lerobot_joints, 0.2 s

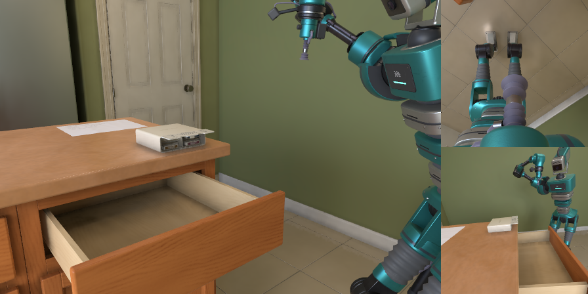R joints 149 33 -97 106 -60 97 59, 318 -67 1162, 8 -5 -100, 23 -97 6, 40. Torso joints 435. Camera 455 845 1156, 9 -97 -25, -100 -9 0
{"j1.pos": 149.5, "j2.pos": 33.3, "j3.pos": -96.5, "j4.pos": 106.1, "j5.pos": -60.0, "j6.pos": 96.8, "j7.pos": 58.9, "grip.pos": 100, "t1.pos": 435.1}

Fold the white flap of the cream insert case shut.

{"j1.pos": 149.5, "j2.pos": 33.3, "j3.pos": -96.5, "j4.pos": 106.1, "j5.pos": -59.9, "j6.pos": 96.8, "j7.pos": 59.0, "grip.pos": 100, "t1.pos": 435.0}
